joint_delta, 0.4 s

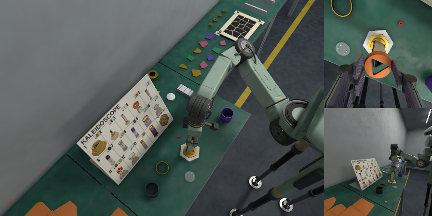R joints 26 108 -70 121 -64 97 -107, 520 234 171, 0 0 -100, 44 -90 0, 46. Torso joints 617. Base. Camera 346 629 1088, 34 -40 -85, -79 -61 -3

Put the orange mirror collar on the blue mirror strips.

R501497496503496497500495 B500500500
